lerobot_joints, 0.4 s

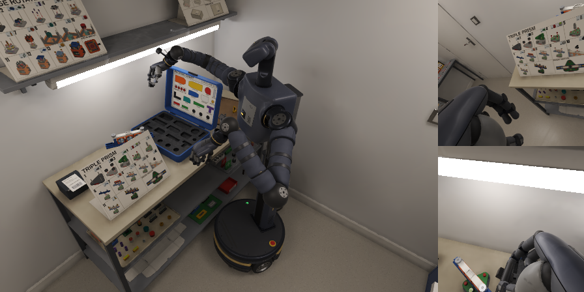R joints 76 82 -47 119 63 -94 106, 502 -425 473, 47 28 -84, 41 -91 -7, 13, tips 16 27 124, 15 66 125, 6 45 62, -10 43 56, -22 42 51. L joints 58 53 -31 133 69 -100 41, 436 202 389, 0 0 -100, -94 34 0, 21, tips 15 -29 125, 24 -65 125, 7 -65 125, -10 -41 66, -21 -39 60. Torso joints 844. Base. Camera 726 1015 1192, -31 -70 -64, -92 39 2
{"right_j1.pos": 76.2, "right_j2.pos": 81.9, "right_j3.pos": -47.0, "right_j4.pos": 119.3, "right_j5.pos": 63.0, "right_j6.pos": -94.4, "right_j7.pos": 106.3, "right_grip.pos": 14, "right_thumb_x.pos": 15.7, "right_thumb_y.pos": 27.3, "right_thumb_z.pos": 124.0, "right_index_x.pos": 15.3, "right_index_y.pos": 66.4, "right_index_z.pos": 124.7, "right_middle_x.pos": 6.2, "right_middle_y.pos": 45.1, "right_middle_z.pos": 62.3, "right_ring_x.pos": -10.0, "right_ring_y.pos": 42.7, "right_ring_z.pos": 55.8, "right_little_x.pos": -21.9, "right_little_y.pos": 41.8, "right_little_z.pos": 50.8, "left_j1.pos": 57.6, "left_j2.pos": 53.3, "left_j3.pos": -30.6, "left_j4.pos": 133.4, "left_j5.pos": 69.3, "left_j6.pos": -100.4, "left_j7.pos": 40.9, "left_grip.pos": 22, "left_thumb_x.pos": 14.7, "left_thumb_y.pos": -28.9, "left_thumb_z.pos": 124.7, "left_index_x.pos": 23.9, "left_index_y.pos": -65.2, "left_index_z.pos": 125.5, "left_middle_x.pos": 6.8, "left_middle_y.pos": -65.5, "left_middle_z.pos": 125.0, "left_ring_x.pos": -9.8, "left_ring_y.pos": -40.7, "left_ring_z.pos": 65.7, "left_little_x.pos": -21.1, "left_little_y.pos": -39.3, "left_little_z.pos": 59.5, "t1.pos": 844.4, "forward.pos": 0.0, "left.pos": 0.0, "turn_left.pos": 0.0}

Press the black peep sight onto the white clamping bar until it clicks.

{"right_j1.pos": 79.5, "right_j2.pos": 74.3, "right_j3.pos": -45.7, "right_j4.pos": 111.7, "right_j5.pos": 63.8, "right_j6.pos": -95.5, "right_j7.pos": 97.1, "right_grip.pos": 0, "right_thumb_x.pos": 16.6, "right_thumb_y.pos": 39.9, "right_thumb_z.pos": 121.0, "right_index_x.pos": 16.9, "right_index_y.pos": 54.8, "right_index_z.pos": 121.7, "right_middle_x.pos": 6.2, "right_middle_y.pos": 44.4, "right_middle_z.pos": 62.5, "right_ring_x.pos": -10.1, "right_ring_y.pos": 43.0, "right_ring_z.pos": 55.7, "right_little_x.pos": -21.5, "right_little_y.pos": 41.8, "right_little_z.pos": 50.7, "left_j1.pos": 57.6, "left_j2.pos": 53.3, "left_j3.pos": -30.6, "left_j4.pos": 133.4, "left_j5.pos": 69.3, "left_j6.pos": -100.4, "left_j7.pos": 40.9, "left_grip.pos": 22, "left_thumb_x.pos": 14.6, "left_thumb_y.pos": -28.4, "left_thumb_z.pos": 124.9, "left_index_x.pos": 24.1, "left_index_y.pos": -65.6, "left_index_z.pos": 125.8, "left_middle_x.pos": 6.8, "left_middle_y.pos": -65.3, "left_middle_z.pos": 124.9, "left_ring_x.pos": -9.8, "left_ring_y.pos": -40.7, "left_ring_z.pos": 65.7, "left_little_x.pos": -21.7, "left_little_y.pos": -39.4, "left_little_z.pos": 59.0, "t1.pos": 844.4, "forward.pos": 0.0, "left.pos": 0.0, "turn_left.pos": 0.0}
